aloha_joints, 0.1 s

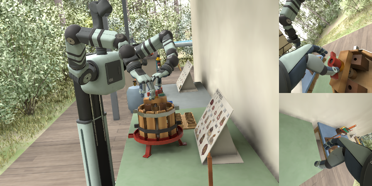R joints 151 31 21 92 46 -13 -17, 576 -349 388, 0 1 -100, 92 -39 0, 53, tips 13 6 104, 20 72 105, 6 72 105, -8 34 55. L joints 122 29 51 105 -4 -34 -84, 424 -38 327, -6 -36 -93, 15 92 -36, 58, tips 21 -3 104, 20 -74 106, 5 -74 105, -8 -34 55. Torso joints 755. Base. Camera 1204 -1299 686, -56 80 -24, 83 55 -10
[2.131, 0.506, 0.883, 1.839, -0.071, -0.591, -1.474, 0.72, 0.021, -0.003, 0.104, 0.020, -0.074, 0.106, 0.005, -0.074, 0.105, -0.008, -0.034, 0.055, 2.634, 0.545, 0.374, 1.604, 0.811, -0.223, -0.301, 0.65, 0.013, 0.006, 0.104, 0.020, 0.072, 0.105, 0.006, 0.072, 0.105, -0.008, 0.034, 0.055, 0.755, 0.000, 0.000, 0.000]

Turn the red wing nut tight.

[2.114, 0.482, 0.890, 1.795, -0.078, -0.603, -1.473, 0.73, 0.013, -0.002, 0.104, 0.020, -0.074, 0.105, 0.005, -0.073, 0.105, -0.008, -0.034, 0.056, 2.626, 0.542, 0.374, 1.594, 0.808, -0.227, -0.304, 0.66, 0.013, 0.006, 0.104, 0.020, 0.072, 0.105, 0.006, 0.071, 0.105, -0.008, 0.034, 0.055, 0.755, 0.000, 0.000, 0.000]
